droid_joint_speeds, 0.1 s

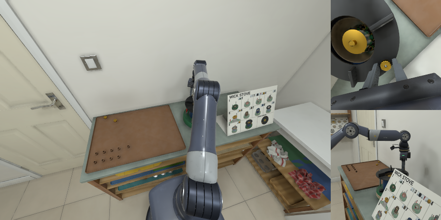R joints 25 65 27 0 89 -170, 652 -272 188, -1 0 -100, 57 82 -1, 33. Torso joints 519. Base. Head -16 45. Camera 20 131 747, 68 -19 -71, -27 -96 0

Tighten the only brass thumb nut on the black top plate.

[0.00, 0.01, -0.02, 0.00, 0.02, 0.15, 0.70, 0.000, 0.000, 0.000, 0.00, 0.00, 0.00]
